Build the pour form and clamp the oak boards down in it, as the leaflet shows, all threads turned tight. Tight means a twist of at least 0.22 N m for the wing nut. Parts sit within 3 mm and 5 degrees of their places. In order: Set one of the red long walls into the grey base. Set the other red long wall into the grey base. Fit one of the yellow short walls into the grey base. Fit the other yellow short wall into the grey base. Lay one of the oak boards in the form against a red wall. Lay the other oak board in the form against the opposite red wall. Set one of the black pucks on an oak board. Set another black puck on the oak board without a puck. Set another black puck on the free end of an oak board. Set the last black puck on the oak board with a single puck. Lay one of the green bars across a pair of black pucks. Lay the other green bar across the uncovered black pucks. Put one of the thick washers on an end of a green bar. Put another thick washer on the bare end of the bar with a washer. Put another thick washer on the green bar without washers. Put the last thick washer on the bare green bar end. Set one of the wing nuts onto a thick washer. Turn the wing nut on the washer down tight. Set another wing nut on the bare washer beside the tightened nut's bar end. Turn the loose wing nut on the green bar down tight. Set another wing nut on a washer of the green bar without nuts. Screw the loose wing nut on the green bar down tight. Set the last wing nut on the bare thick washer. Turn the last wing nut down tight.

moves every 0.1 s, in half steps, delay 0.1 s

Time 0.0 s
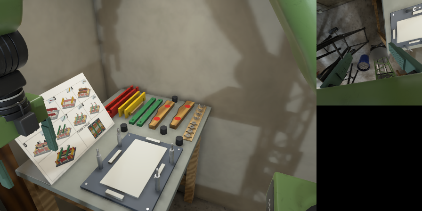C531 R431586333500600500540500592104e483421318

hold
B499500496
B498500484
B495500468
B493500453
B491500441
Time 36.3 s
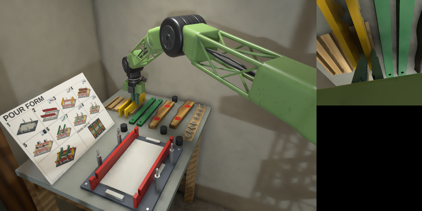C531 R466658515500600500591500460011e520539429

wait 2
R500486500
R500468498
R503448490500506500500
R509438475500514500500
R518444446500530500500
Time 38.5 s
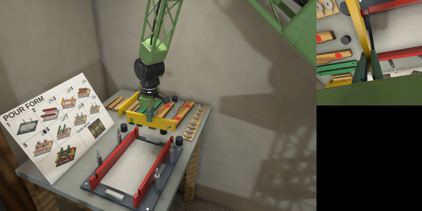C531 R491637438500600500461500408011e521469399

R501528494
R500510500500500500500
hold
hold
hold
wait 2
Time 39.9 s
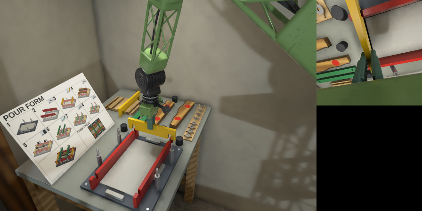C531 R491643437500600500460500408011e519473401

R500510500
R500510500
R500510500
R500510500
R500510500
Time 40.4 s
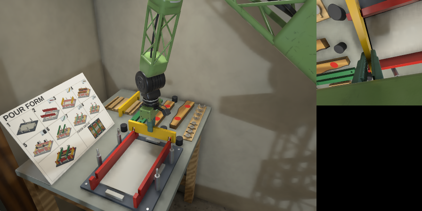C531 R491646437500600500460500408011e518476402

R500510500
R500512500
R500510500
R500510500
R500510500
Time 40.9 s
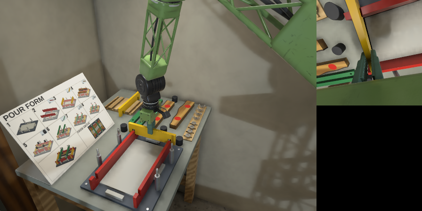C531 R491649437500600500460500408011e518478403

R500512500
R500512500
R500510500
R500510500
R500510500
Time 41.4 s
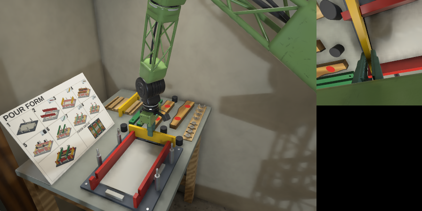C531 R491652437500600500460500408011e517481404

R500510500
R500510500
R500512500
R500512500
R502512500
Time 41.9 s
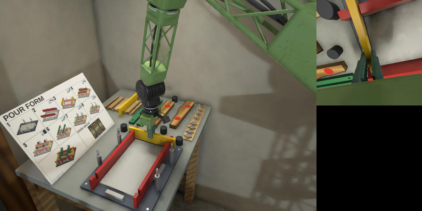C531 R491655437500600500460500408011e516483405

R502510500
R500508500
hold
R500500500
hold
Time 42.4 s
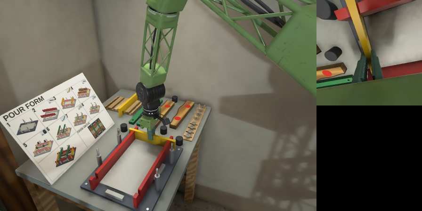C531 R491656437500600500460500408011e516484405

hold
hold
hold
hold
R502500500500500500515
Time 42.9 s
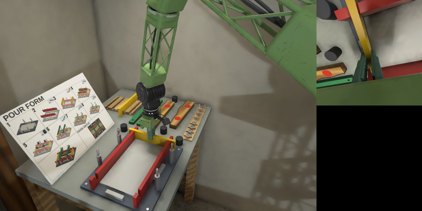C531 R491656437500600500460500408011e516484405

hold
hold
hold
hold
hold
R500484500
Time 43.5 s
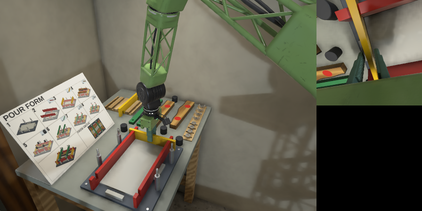C531 R492656437500600500460500408026e516484406

R500464500
R498440504500498500500
R495426512500494500500
R484420536500480500500
R475428562500466500508
